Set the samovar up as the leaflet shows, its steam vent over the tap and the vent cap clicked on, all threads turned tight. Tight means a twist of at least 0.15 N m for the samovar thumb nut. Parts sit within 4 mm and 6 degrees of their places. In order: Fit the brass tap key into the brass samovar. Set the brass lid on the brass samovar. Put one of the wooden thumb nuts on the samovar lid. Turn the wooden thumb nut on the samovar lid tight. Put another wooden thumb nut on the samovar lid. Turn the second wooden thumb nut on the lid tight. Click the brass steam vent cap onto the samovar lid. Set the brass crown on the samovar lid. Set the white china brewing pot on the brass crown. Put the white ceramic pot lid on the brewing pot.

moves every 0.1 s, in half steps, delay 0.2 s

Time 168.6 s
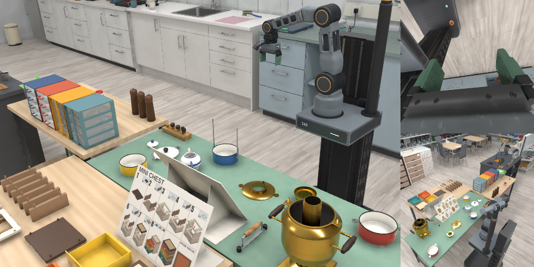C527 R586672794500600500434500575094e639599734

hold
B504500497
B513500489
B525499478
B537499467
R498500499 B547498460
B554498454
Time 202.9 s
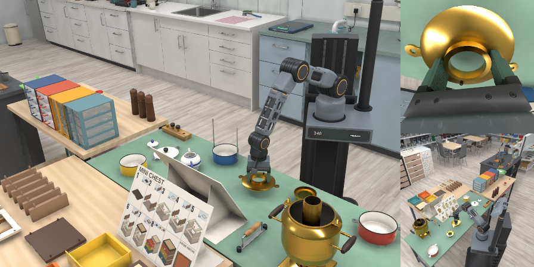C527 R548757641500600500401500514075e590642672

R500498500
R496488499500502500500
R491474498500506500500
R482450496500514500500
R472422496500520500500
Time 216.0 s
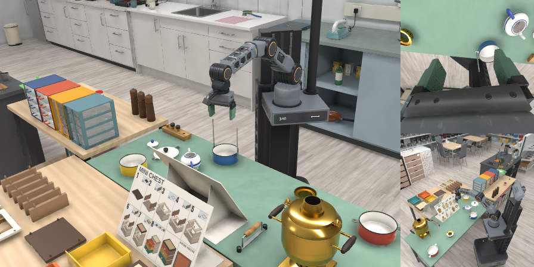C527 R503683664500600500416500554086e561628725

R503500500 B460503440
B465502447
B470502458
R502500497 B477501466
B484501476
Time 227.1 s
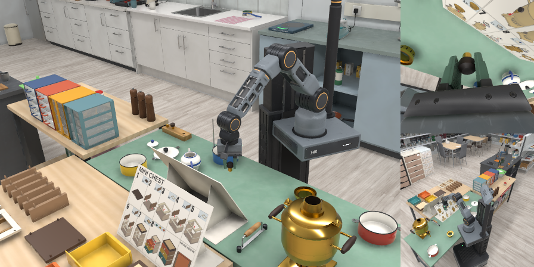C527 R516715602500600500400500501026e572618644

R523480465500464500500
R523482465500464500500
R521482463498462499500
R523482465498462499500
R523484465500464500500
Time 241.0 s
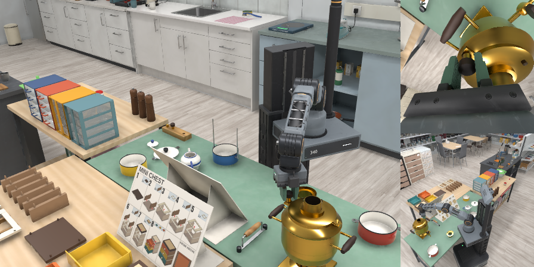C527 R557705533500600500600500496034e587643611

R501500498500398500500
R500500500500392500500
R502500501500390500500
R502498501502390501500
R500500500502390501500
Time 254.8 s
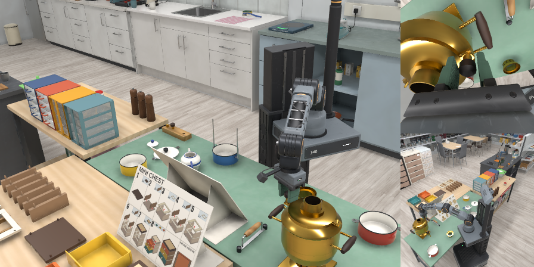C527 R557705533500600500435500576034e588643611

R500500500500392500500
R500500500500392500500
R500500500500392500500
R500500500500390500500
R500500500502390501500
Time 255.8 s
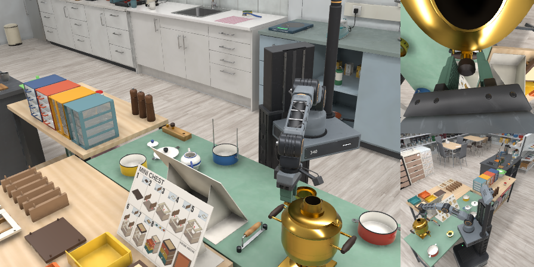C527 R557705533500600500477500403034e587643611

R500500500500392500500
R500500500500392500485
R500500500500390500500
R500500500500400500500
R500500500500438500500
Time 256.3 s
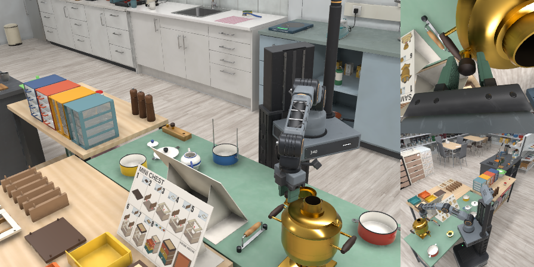C527 R557705533500600500566500425034e587643611

R500500500
hold
R500500500500500500500
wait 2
R500500500500546500490
R500500500500590500500
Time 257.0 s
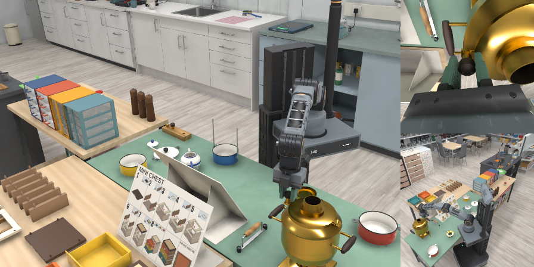C527 R557705533500600500584500445027e587643611

R500500500500602500500
R500500500500604500500
R500500500500606500500
R500500500500606500500
R501500498500604500500
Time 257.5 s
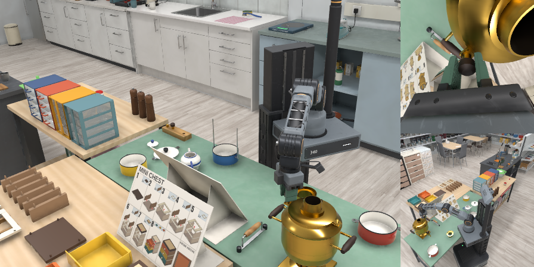C527 R557705533500600500494500400027e587643611

R501500498500604500500
R500500497500604500500
R500500497500604500500
R500500497500604500500
R500500497500604500500
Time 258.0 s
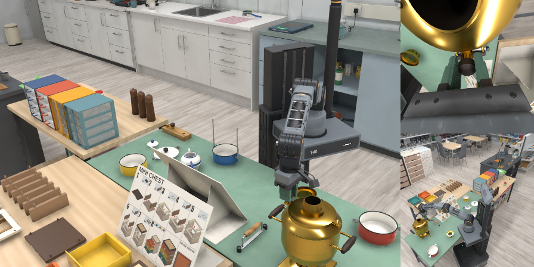C527 R557705533500600500418500442027e587643611

R500500497500604500500
R500500497500604500500
R500500497500606500500
R500500497500606500500
R498500496500604500500
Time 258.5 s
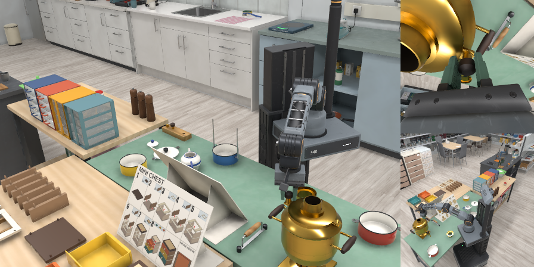C527 R557705533500600500408500539027e588643611

R497500498500602500500
R497500498500592500500
R497500498500582500500
R497500498500580500500
R498500499500574500500
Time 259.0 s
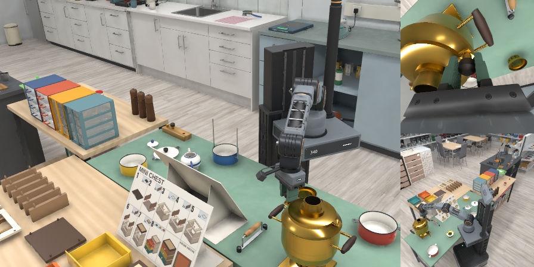C527 R558705533500600500474500597027e588643611

R500500500500548500500
hold
hold
hold
R501500498500504500512
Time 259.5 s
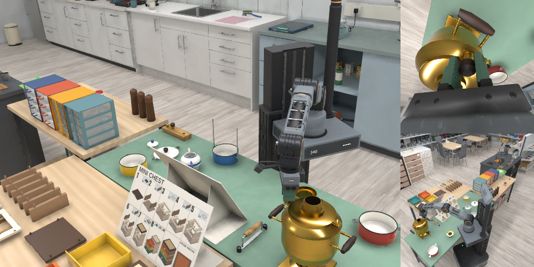C527 R557705533500600500508500600027e587643611

hold
hold
hold
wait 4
R499470502
R499440502
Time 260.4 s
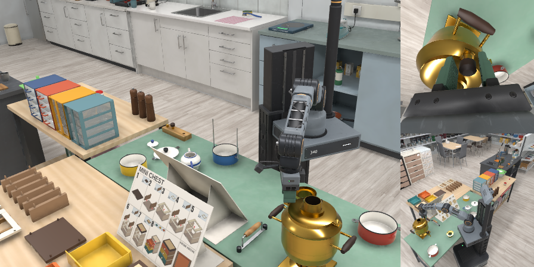C527 R557705533500600500510500599039e587643611

R500416500
R500412500
R500444500
R500482500
hold
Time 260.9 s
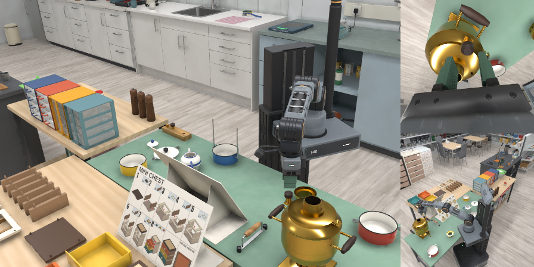C527 R557687533500600500510500599039e588641612

hold
hold
B496500498
B489500494
B480500489
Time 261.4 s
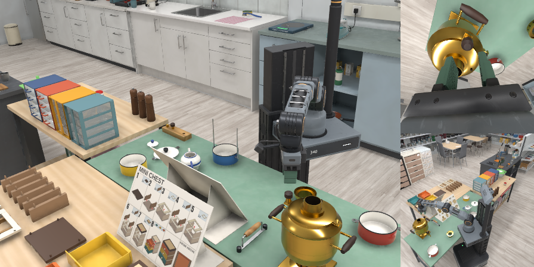C527 R557687534500600500510500599039e587641612

B472500484
B465501480
B458501477
B452501475
R499498502 B446501473
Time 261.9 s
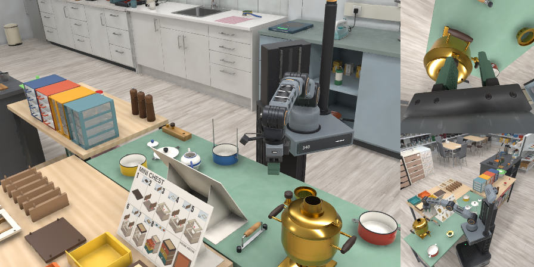C527 R542686553500600500516500599039e578641629

R499500502 B441502468
B437502466
B434502466
B432502466
R500498500 B431502464
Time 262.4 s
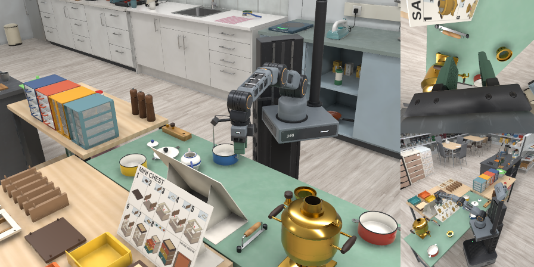C527 R518687594500600500528500596039e563641666

B431502464
B432503464
B434503465
B436502468
B440502471
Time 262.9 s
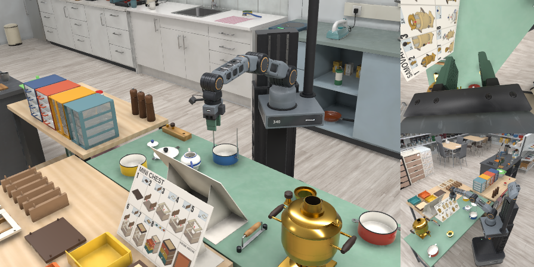C527 R496686645500600500542500591039e550641710

B445502471
B450502474
B456501479
B462501482
R502500497 B470501485
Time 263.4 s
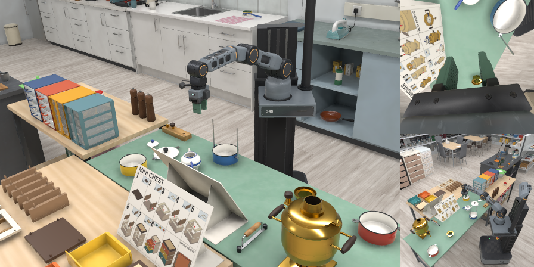C527 R485686686500600500551500586039e546641744

B478501489
B486500494
B493500497
hold
hold
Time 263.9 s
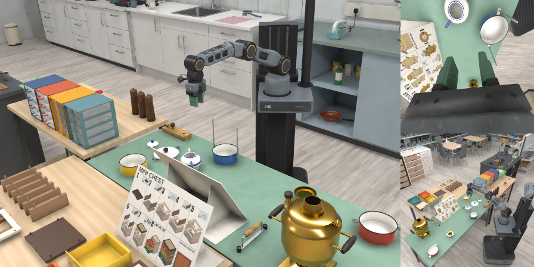C527 R483686701500600500554500584039e545641757

hold
hold
R495506516500494500500 B500500500
R487512533500488500500
R477522558500480500500
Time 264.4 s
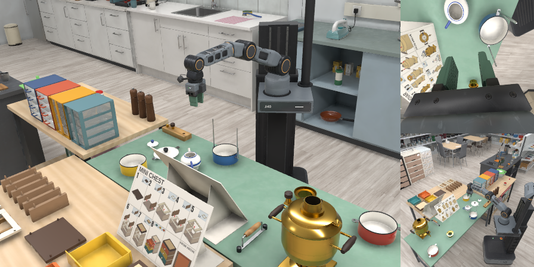C527 R482687702500600500553500585039e545640758

R469532580500474500500
R468536589500470500500
R466538591500468500500
R466542588500468500500
R465544590500468500500
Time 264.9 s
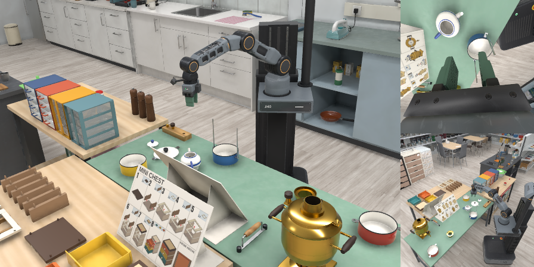C527 R475696723500600500530500595039e544631769

R466546588500468500500
R467548586502468501500
R469550588502468501500
R467550586500470500500
R469552585500470500500
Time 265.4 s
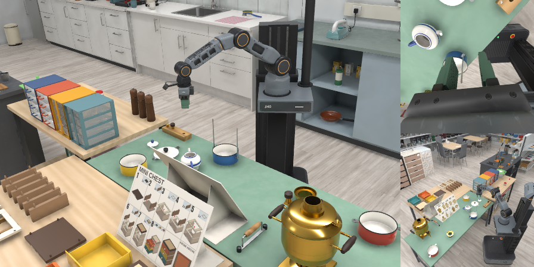C527 R466709748500600500499500600039e539631779

R470554583500468500500
R468554582502468501500
R468556582502468501500
R469556580500468500500
R471558582500468500500
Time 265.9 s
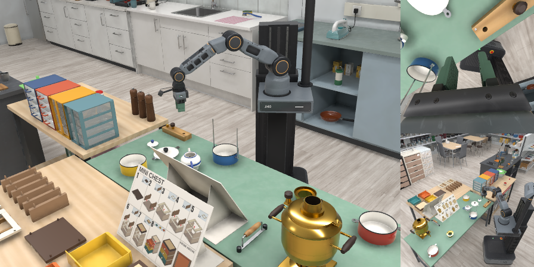C527 R457724771500600500469500595039e531638788

R471560582502468501500
R471562579502470501500
R470562576500470500500
R474558571500470500500
R481544554502478501500
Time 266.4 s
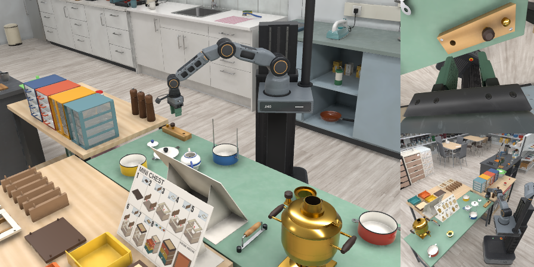C527 R449741794501600500442501581039e523652799

R487530536502486501500
R493514515
R499504504500498500500
hold
hold
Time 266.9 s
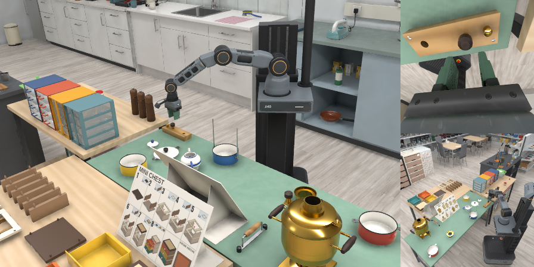C527 R446748803501600500432500573039e520659803

hold
hold
R490516490499500502500
R484534482
R487540484
R492536494
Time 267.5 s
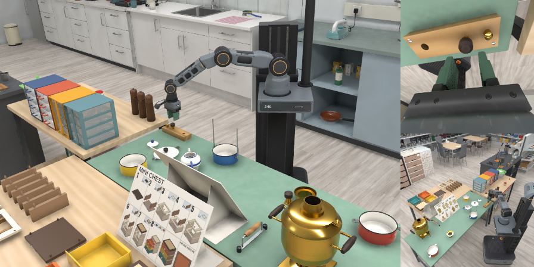C527 R444752801500600500432500573039e520664802

R497534498
R498532499
R500518500
hold
hold
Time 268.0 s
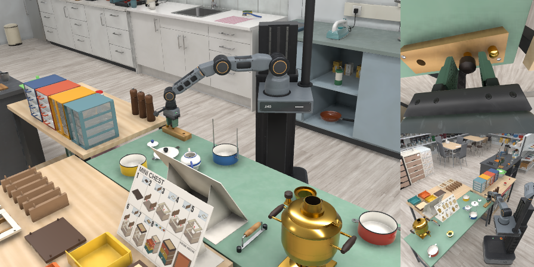C527 R443760800500600500432500573039e519673801

hold
R500500500500500500461
hold
hold
hold
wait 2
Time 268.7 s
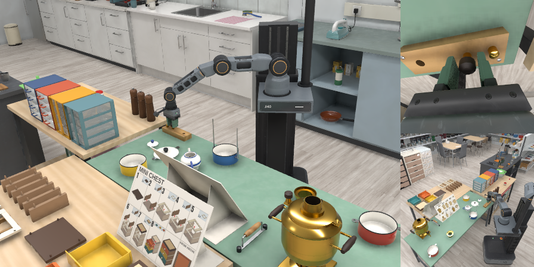C527 R443760800500600500432500573028e519673801

hold
hold
R500484500
R500466500
R500446500
R500436500
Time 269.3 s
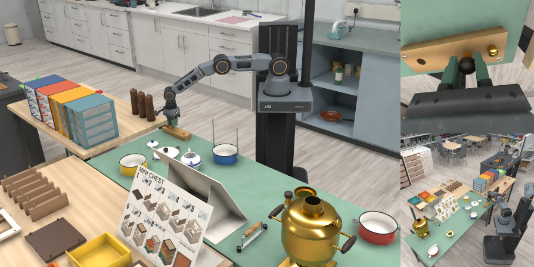C527 R443757800500600500432500573026e519670801

R500456500
R500486500
hold
R500500500
R501496498
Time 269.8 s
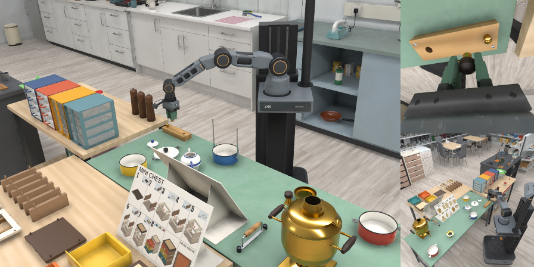C527 R443748800500600500432500573026e520663801

R503484500
R507468501
R515442504
R520420503
R523410503
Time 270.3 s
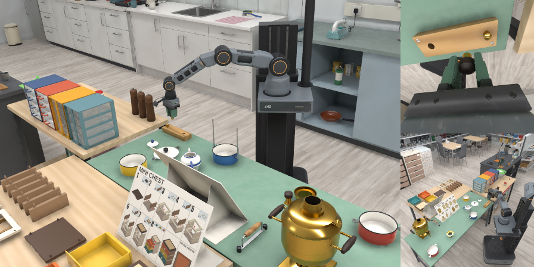C527 R445741800500600500432500573026e522655802

R523408503
R525408504
R523414503
R519434502
R512460502
